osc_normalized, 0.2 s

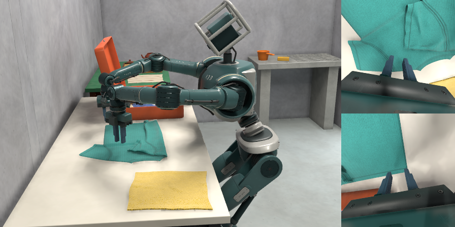R 591 -191 52, 0 -14 -99, 100 7 -1, 34. L 517 154 66, 1 0 -100, -79 61 0, 25. Base. Camera 370 1760 688, -4 -95 -31, -100 5 -3

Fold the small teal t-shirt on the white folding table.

[0.007, 0.000, -0.001, 0.000, 0.000, 0.000, 0.38, 0.049, -0.019, 0.002, 0.026, -0.017, 0.013, 0.55, 0.000, 0.000, 0.000]
